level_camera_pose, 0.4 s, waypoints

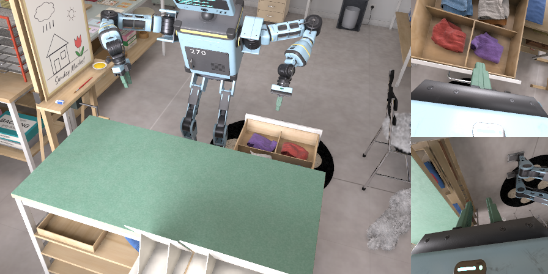R -378 1078 1783, 26 96 -8, 30 0 95, 32. L 433 1161 1713, -17 83 -52, -95 0 31, 0. Base. Camera 2019, 2 63 78, 100 -4 0
R405769696526596492530500595032 L608790678483583448405500531000 B500500500

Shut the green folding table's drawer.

L623799694483584448405500531000
